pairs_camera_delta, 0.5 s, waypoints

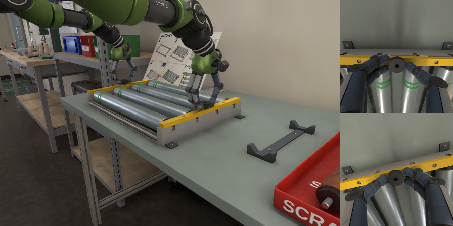R 102 -32 698, 0 95 32, -85 17 -50, 33, tips 0 -27 146, 12 23 147, -12 23 147. L -201 -145 1037, 1 95 32, 82 -20 54, 32, tips 0 27 145, 12 -22 146, -12 -23 146. Base. Camera 1111, -3 -94 -34

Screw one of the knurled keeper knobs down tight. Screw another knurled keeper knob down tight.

R: position x=+2 y=-1 z=+1 rotation rx=+0.8 ry=-7.4 rz=-3.6 grip=-24 thumb thumb_x=+0 thumb_y=+36 thumb_z=-17 index index_x=+0 index_y=-28 index_z=-12 middle middle_x=+0 middle_y=-27 middle_z=-11 | L: position x=+2 y=-1 z=+1 rotation rx=+0.7 ry=-7.5 rz=-3.6 grip=-24 thumb thumb_x=+0 thumb_y=-34 thumb_z=-17 index index_x=+0 index_y=+28 index_z=-11 middle middle_x=+0 middle_y=+28 middle_z=-11 | base forward=+0 left=+0 turn_left=+0.0
